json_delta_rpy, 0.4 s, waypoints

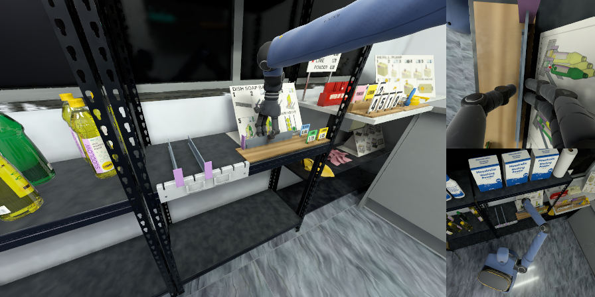R 837 -19 48, -1 -2 -100, 78 63 -2, 15, tips 0 -20 176, 15 18 178, -15 18 178. Base. Head 14 29. Camera 143 20 349, 85 22 -48, 25 -97 0

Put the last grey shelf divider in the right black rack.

{"arm": {"position": {"x": -0.1, "y": -0.1, "z": -2.9}, "rotation": {"roll": 0.1, "pitch": 0.0, "yaw": 0.0}, "grip": 0.04, "thumb": {"thumb_x": 0.0, "thumb_y": 4.5, "thumb_z": 0.0}, "index": {"index_x": 0.0, "index_y": -5.5, "index_z": 0.0}, "middle": {"middle_x": 0.0, "middle_y": -5.5, "middle_z": 0.0}}, "base": {"forward": 0.4, "left": -0.4, "turn_left": 0.0}}
